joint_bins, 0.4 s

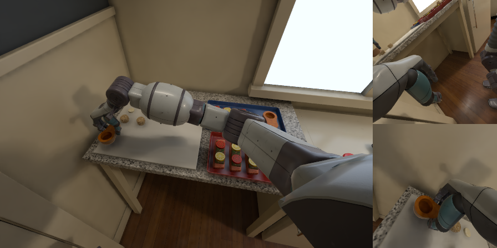R joints 62 23 -60 91 52 -66 6, 721 66 973, 1 -1 -100, 66 76 0, 48, tips 22 23 153, 30 91 155, 6 92 154. L joints -29 29 8 130 61 -65 -56, 271 244 787, 5 -7 -100, -49 87 -8, 35, tips 22 -30 153, 30 -85 155, 6 -86 154. Torso joints 561. Base. Head -25 46. Camera 112 -34 1542, 63 -29 -72, -42 -91 0

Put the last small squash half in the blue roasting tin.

129 145 134 155 114 111 170 72 128 128 128 128 128 128 128 128 128 128 128 128 128 128 128 128 74 128 128 128 128 128 128 128 128 128 127 128 128 128 128 128
